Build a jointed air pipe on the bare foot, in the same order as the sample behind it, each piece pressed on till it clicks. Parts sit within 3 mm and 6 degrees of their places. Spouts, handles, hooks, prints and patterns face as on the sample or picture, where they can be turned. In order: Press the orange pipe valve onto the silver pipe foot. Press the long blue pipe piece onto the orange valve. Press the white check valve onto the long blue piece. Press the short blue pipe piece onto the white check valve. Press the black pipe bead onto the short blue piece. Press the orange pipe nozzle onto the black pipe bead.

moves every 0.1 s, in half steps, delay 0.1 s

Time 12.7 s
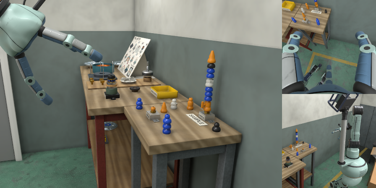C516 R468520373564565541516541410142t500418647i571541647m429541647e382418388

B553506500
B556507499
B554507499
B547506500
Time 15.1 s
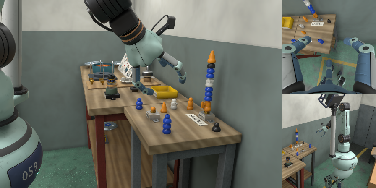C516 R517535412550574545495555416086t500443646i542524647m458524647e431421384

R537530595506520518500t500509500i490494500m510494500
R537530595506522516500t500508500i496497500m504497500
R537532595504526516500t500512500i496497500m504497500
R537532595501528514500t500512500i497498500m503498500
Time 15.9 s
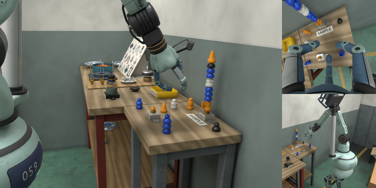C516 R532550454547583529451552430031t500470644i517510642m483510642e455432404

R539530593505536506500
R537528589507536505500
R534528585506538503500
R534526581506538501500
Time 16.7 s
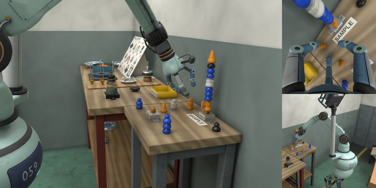C516 R546563490552585509419552473054t500465647i531518647m470517647e468456433

R522524558510530499500
R521524548508522499500
R518522540508516497500
R513518527
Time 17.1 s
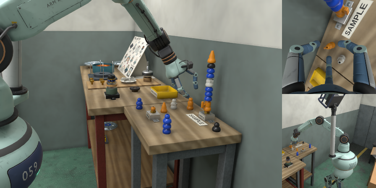C516 R550568501553584504416554491054t500465647i531518647m470517647e470468442

R508512515
R503506506502500500500
hold
hold
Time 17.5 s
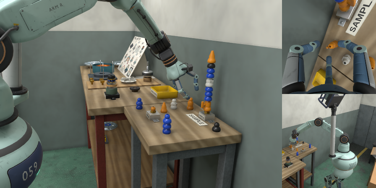C516 R551570503554584505416554493054t500465647i531518647m470517647e470471443

hold
R502508502t500506500i495497500m505497500
R504518504
R506526503t500506500i495497500m505497500
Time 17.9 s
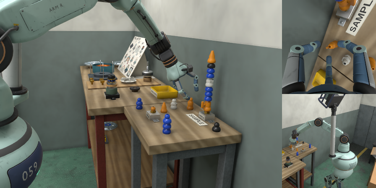C516 R551572503554584505416554493047t500469647i527516647m473516647e471472444

R506528503t500506500i495497500m505497500
R506528501t500506500i495497500m505497500
R504526500t500506500i495497500m505497500
R504520500t500506500i495497500m505497500
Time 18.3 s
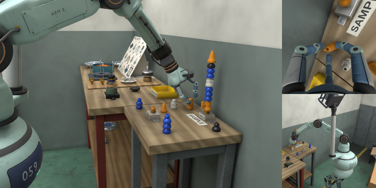C516 R553578504554584505416554493033t500476647i522513647m478512647e472477445

R502514502t500506500i495497500m505497500
Rt500506500i495497500m505497500
Rt500506500i495497500m505497500
Rt500501500i499499500m503498500
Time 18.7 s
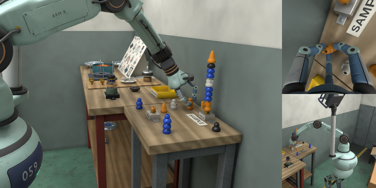C516 R553579504554584505416554493022t500482648i517510648m483510648e473478446

Rt500505498i494496497m506497497
Rt500509495i489493493m511494493
Rt500512493i485491491m515492491
Rt500511494m514492492
Rt500510495i486492493
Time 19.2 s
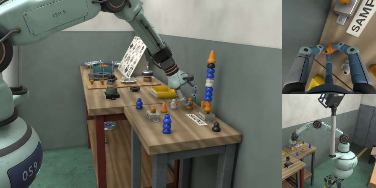C516 R553580504554584505416554493020t500484646i517509646m484509646e473478446

hold
R498492498500500498500
R495482494500496498500
R489472491498488498500
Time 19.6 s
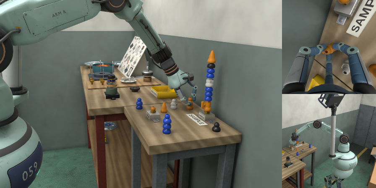C516 R553578504555584505417555493020t500484646i517509646m484509646e472476445

R483470488496482496500
R481472488496476496500
R481476486496470496500
R480480484496466496500
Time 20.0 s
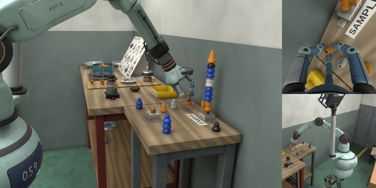C516 R550573501555583510420556481020t500484646i517509646m484509646e470469442

R481484486498464496500
R483486486498464496500
R483488486498466496500
R481488486498464496500i485493493
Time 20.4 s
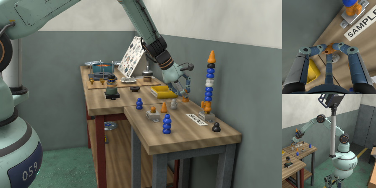C516 R545569498554581524431559457020t500484646i517509646m484509646e469459434

R481488486498464498500
R480490484498466498500
R478492484500466498500
R478492484500464500500
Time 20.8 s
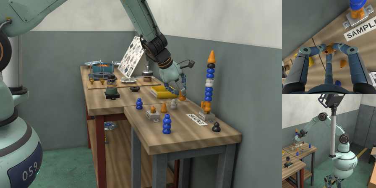C516 R541566495548580536446559440020t500484646i516510646m484509646e469453428

R480492484500464500500
R480494482500466500500
R478494482498464500500
R478494484498464500500
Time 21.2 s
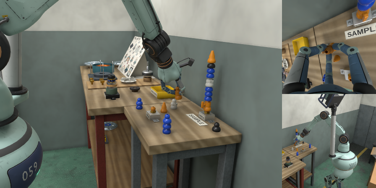C516 R536564492537580548465560428020t500484646i516510646m484509646e469450422

R478496484498464502500
R480494484500464502500
R480494484500464500500
R480496484498466500500
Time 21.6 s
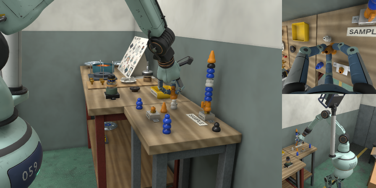C516 R531563489523580555486559420020t500484646i516510646m484509646e470449418

R481498486498464500500
R481498486498464502500
R481498486496464502500
R481498486496466500500
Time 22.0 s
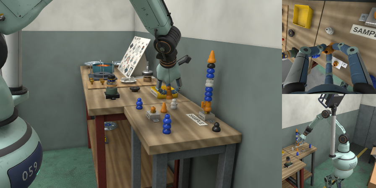C516 R526562486507581558508557419020t500484646i516510646m484509646e472449415

R481498486496466500500
R481498488494466503500t500509496i485492492m515493492
R483500488494466503500
R483500488494466501500
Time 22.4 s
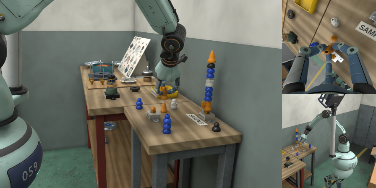C516 R521562482492583555529554421020t500484646i516510646m484509646e473450414

R483500488494466501500
R481502488492464503500
R483504490492466503500
R483506490492470503500
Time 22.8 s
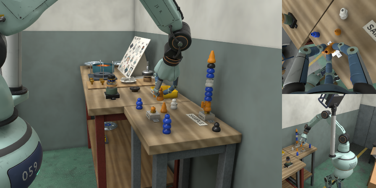C516 R517562479478586546548551429020t500484646i516510646m484509646e475453416

R483506488492474503500
R483510488492482505500
R485512491494490505500
R492510497496494502500
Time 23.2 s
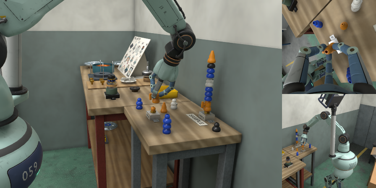C516 R513564476468587537558549435020t500484646i516510646m484509646e476455417

R496508498
hold
hold
hold
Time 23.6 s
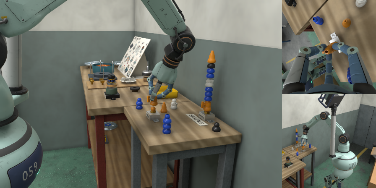C516 R512565476467588535559548435020t500484646i516510646m484509646e476455418

R498506500504500500500
R498512500506502499500
R498516500
R498516500
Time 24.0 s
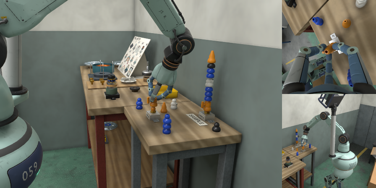C516 R512567476468587538559550436020t500484646i516510646m484509646e477456417

R500518500
R500518500
R500512500
R500504500
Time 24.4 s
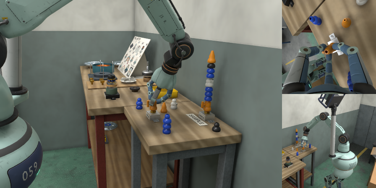C516 R512570476468587538559550436019t500484646i516509646m484509646e478457418

hold
hold
R500508500498500498500t500518491i474488484m524488485
R500514500496500496500t500528482i463481469m536481470
R500518500496500496500t500533478i460479463m540479464
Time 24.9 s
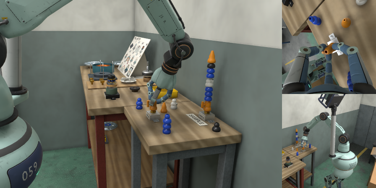C516 R512571476469587537559549436018t500484646i515508646m484508646e478457418

R500522500
R500526500498500498500t500533477i462479465m539479464
R500530500
R498530500
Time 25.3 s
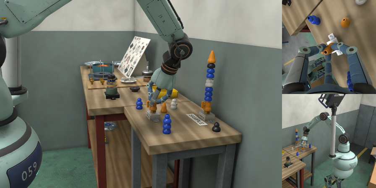C516 R512571476470588537560548435018t500482646i515506645m484506645e478458419

hold
hold
Rt500537475i462482467m539482467
R496522502t500529483i469486478m532486478
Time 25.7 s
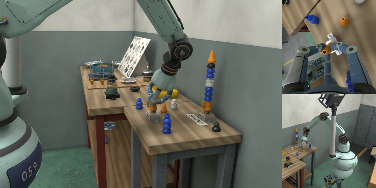C516 R512572476470588536560547435019t500480647i515504644m484504644e478458419

R496512502t500511496i488495495m512495495
R496502502t500499500i501501500m499500500
R496496502t500497500i502501500m497501500
R496492502t500495500i504502500m496502500
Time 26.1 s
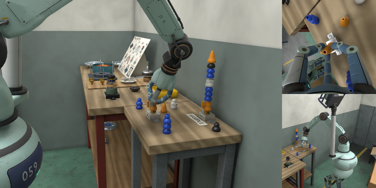C516 R512572476470588536560547435023t500478647i517506645m482505644e477457419

R498492502t500483499i515511501m485511501
R500492500t500485500i518514501m485513502
R502486496i513511501m490511502
R505478487502504498500t500497500i505505501
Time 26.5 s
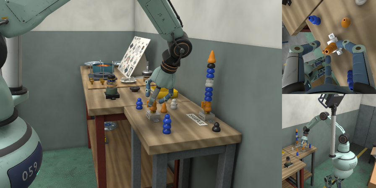C516 R512569476470588536560547435057t500463647i533518646m468516646e477456418

R509472469504514500500i500501501
R512468455508524501500
R510476457508526503500i499500500
R509488465506522503500
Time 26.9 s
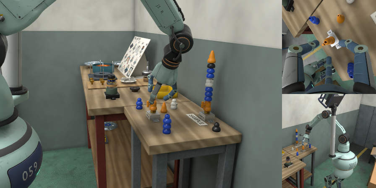C516 R514563468476586544549550429059t500462647i533519647m468518646e474449411

R507494471504520502500
R505496471504520502500
R505496469504520504500
R505498471504518504500
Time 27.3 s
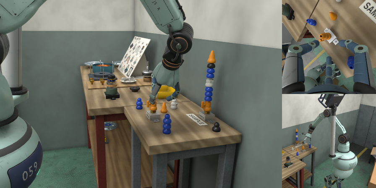C516 R516562462481584551537554424059t500462647i533519647m468518646e473446405

R507498471504520502500
R505498473504520502500
R505500471502520502500
R505502471502520502500
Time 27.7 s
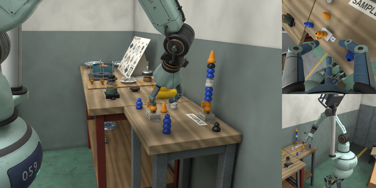C516 R518562456488582555525557421059t500462647i533519647m468518646e472444401

R505500471502520502500
R505502469502520504500
R506504461502526504500
R508506455502532504500
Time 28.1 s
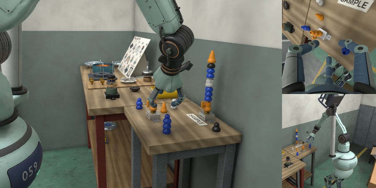C516 R519562450494581558512558420059t500462647i533519647m468518646e471443398

R509510453502530502500
R510514457500524502500
R507516471500516504500
R503514486500508504500
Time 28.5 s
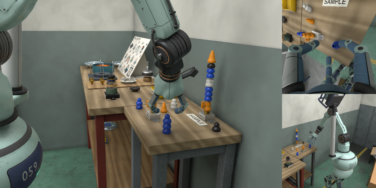C516 R522565440505580559493560420059t500462647i533519647m468518646e471442393

R502508496
hold
hold
R500510502t500505500i496498500m504498500
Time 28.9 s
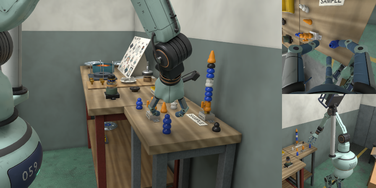C516 R522566440505580559492560420059t500462647i533519647m468518646e472443393

R500522504
R501532506t500505500i496498500m504498500
R501536506t500505500i496498500m504498500
R501536506t500505500i496498500m504498500
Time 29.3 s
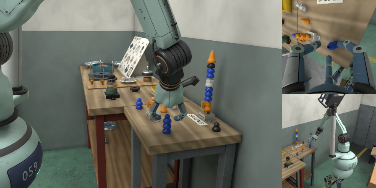C516 R522572441505580559492559420048t500468647i528516647m472516646e476447394

R501530506t500505500i496498500m504498500
R501522506t500505500i496497500m504498500
R500516504t500505500i496497500m504498500
Rt500505500i496498500m504498500
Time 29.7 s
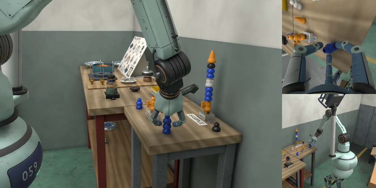C516 R522577442505580559492560420037t500475647i524513647m477514646e479450395

Rt500505500i496498500m504497500
R500500500t500505500i496498500m504497500
Rt500505500i496498500m504497500
Rt500505500i496498500m504498500
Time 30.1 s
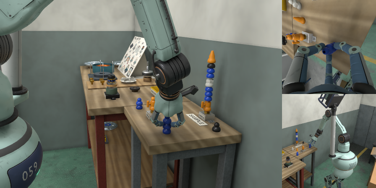C516 R522577442505580559492560420027t500480647i520511647m481511647e479450395

Rt500502499i497498499m503499499
Rt500506497i492495496m508496496
Rt500510495i487493493m513492493
R500500500t500511495i486492493m514492493
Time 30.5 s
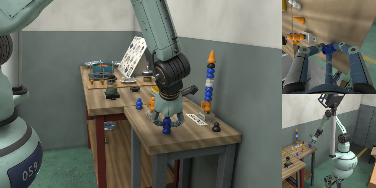C516 R522577442505580559492559420024t500481646i519510646m482510646e479450395

R500492502
R499482506498500500500
R496466517498502500500
R491454529498504500500
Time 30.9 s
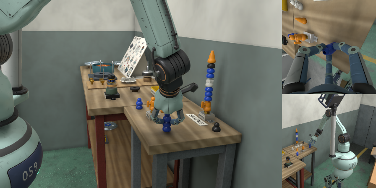C516 R522573443505581558492559419023t500482646i518510646m482510646e476447396

R485444548496508500500
R480438564496510500500
R479442570496512500500
R479448570494512503500
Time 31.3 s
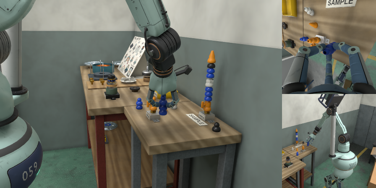C516 R518561456509583555486556419023t500482646i518510646m482510646e465439401

R480456566496510502500
R482466558496510500500
R485474550498508500500
R486482544498506500500
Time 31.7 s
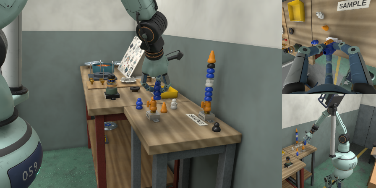C516 R513553469513585552479553418023t500482646i518510646m482510646e458434405

R490490537
R491498531500502500500
R494504521i486494493
R499508510
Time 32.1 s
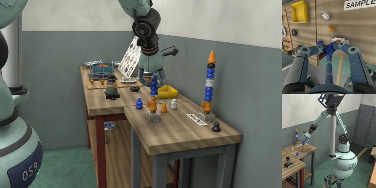C516 R511552475513585551477553418023t500482646i518510646m482510646e457434408

hold
R500502500
hold
hold
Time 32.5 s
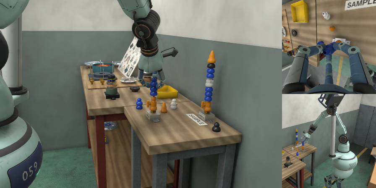C516 R511553476513585551477553418023t500482646i518510646m482510646e457435408

R502504502496500500500
R502508504494500499500
R500512502
R500516500
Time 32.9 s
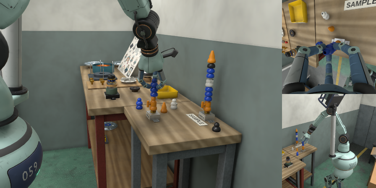C516 R512554476514586549478551417023t500482646i518510646m482510646e458435409

R500518498
R500518500
R500512500
hold
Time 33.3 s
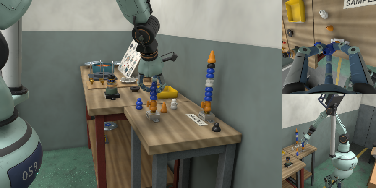C516 R512558476514586549478551417023t500482646i518510646m482509646e460437411

hold
R502508500498500502500t500513494i483491491m519492490
R502514500496500502500t500523487i471484480m531485479
R500518500t500532478i462479467m540480465
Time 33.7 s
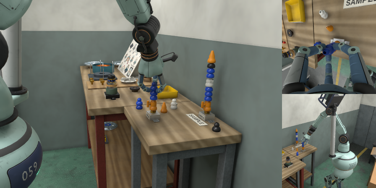C516 R512558476513586549477550417023t500482646i517510645m482509646e460437411

R500522500496500500500t500533477
R500528500i462479467m539480466
R500532500
Rm539481467
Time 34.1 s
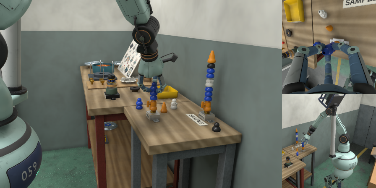C516 R511559476514587548478550416022t500480645i516507644m482506644e460438411

hold
hold
R502516502t500519491i479489487m523489487
R502506502t500501500i499500500m501500500
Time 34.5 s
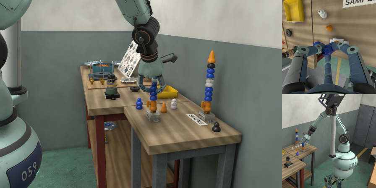C516 R512559476514587548478550416022t500480645i516507644m482506645e460438411

R500500502t500498500i502501500m498501500
R500496502t500496500i503502500m497502500
R502494502t500489500i509506500m491506500
R502492500t500485501i515510501m487510501
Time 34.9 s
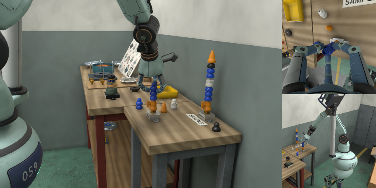C516 R512558476513587547477549416029t500477646i519509645m479508645e460437411

R500486498502502498500t500489501i511508501m490509501
R498476496504504496500i506505501m495506501
R500456498505508493500
R504440504507514491500
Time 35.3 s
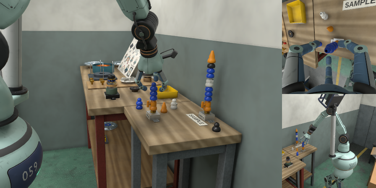C516 R512552476517586549476552418056t500464647i531518646m468518646e456434408

R513442515509518491500
R521458528511520491500
R532482545511522493500
R542504556510526497500
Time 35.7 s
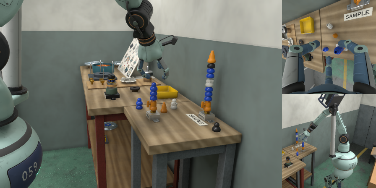C516 R517543481530580551468559426056t500464647i531518646m468518646e452431408

R547526566508530499500
R547544566506532501500
R544558564506536501500
R540566558504536504500
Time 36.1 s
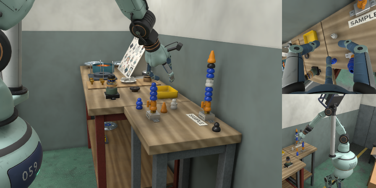C516 R525550493539578548453562437056t500464647i531518646m468518646e457438417

R532568545500534504500
R527564534498530504500
R520558524498524504500
R514552517498518504500
